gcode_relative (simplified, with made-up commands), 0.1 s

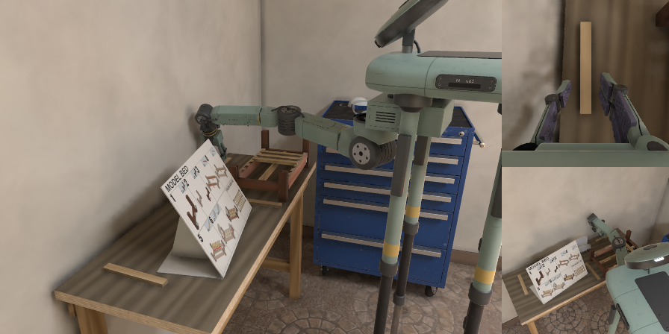R 956 -123 67, 11 -42 -90, -97 -26 0, 48. Base. Camera -106 1187 660, 52 -77 -36, -83 -55 -2

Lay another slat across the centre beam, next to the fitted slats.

G91 G1 X-0.3 Y-1.0 Z-5.1
